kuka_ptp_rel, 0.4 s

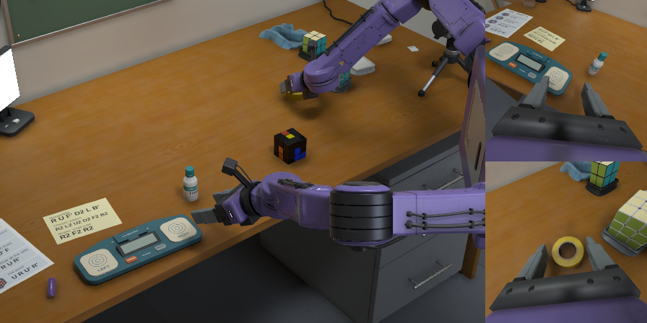R joints 125 64 11 95 17 69 108, 499 -631 33, 33 -74 -58, -91 -41 0, 73. L joints 101 24 55 97 9 39 90, 636 5 94, 75 -40 -53, -47 -88 0, 63. Torso joints 673. Camera 393 1301 1134, 11 -81 -57, -99 -13 0

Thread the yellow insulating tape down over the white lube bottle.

R: PTP_REL {A1 -1.51, A2 -0.25, A3 0.69, A4 -0.84, A5 -0.03, A6 -0.61, A7 0.75}
